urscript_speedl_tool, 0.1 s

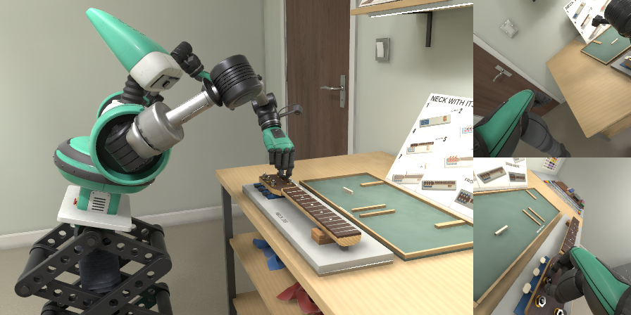R 123 364 1213, 0 100 0, 32 0 -95, 7, tips 11 30 125, 16 59 125, 7 45 63, -10 43 56, -22 41 51. L -82 209 1537, 0 100 0, -97 0 -26, 96, tips 15 12 123, 21 -106 124, 4 -106 125, -13 -107 122, -28 -104 102. Base. Camera 432, -1 25 97, 100 5 0

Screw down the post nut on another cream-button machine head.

speedl(in_tool([-0.003, 0.000, -0.035, 0.00, 0.02, -0.26]), a=5) # right
rq_move(220) # right
set_thumb([0.017, -0.015, -0.009]) # right
set_index([-0.008, 0.019, 0.000]) # right
set_middle([0.000, 0.000, 0.010]) # right
set_ring([0.001, -0.013, 0.022]) # right
set_little([0.006, -0.020, 0.030]) # right
speedl(in_tool([0.000, 0.000, 0.000, 0.00, 0.00, 0.00]), a=5) # left
rq_move(0) # left
set_thumb([0.000, 0.000, 0.000]) # left
set_index([0.000, 0.000, 0.000]) # left
set_middle([0.000, 0.000, 0.000]) # left
set_ring([0.000, 0.000, 0.000]) # left
set_little([0.000, 0.000, 0.000]) # left
set_base([0.000, 0.000, 0.00])
